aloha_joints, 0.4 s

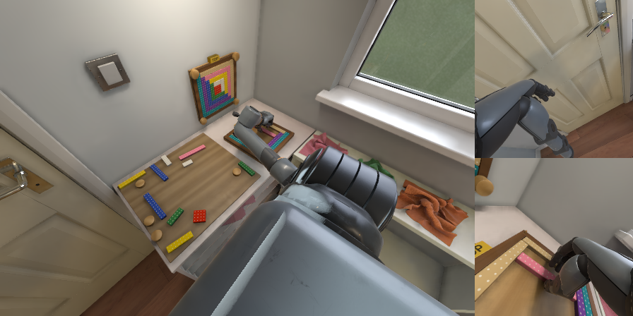R joints 4 30 14 75 -22 -76 80, 440 -678 34, -1 -24 -97, -2 -97 24, 25, tips 16 26 124, 25 68 124, 6 67 124, -13 41 60. L joints 1 45 24 118 49 -90 5, 495 472 236, 0 0 -100, -100 0 0, 96, tips 17 13 122, 29 -106 123, 6 -107 125, -18 -107 121. Torso joints 690. Base. Head -50 51. Camera 99 -58 640, 40 -49 -78, -77 -64 0
[0.013, 0.788, 0.411, 2.067, 0.862, -1.566, 0.093, 1.00, 0.017, 0.013, 0.122, 0.029, -0.106, 0.123, 0.006, -0.107, 0.125, -0.018, -0.107, 0.121, 0.071, 0.522, 0.250, 1.315, -0.386, -1.322, 1.399, 0.27, 0.016, 0.026, 0.124, 0.025, 0.068, 0.124, 0.006, 0.067, 0.124, -0.013, 0.041, 0.060, 0.690, 0.000, 0.000, 0.000, -0.878, 0.888]

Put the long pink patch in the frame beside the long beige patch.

[0.013, 0.788, 0.411, 2.066, 0.862, -1.566, 0.093, 1.00, 0.017, 0.013, 0.122, 0.029, -0.106, 0.124, 0.006, -0.107, 0.125, -0.018, -0.107, 0.121, 0.075, 0.537, 0.244, 1.277, -0.414, -1.282, 1.429, 0.27, 0.017, 0.026, 0.124, 0.025, 0.067, 0.125, 0.006, 0.068, 0.124, -0.013, 0.040, 0.065, 0.690, 0.000, 0.000, 0.000, -0.876, 0.888]
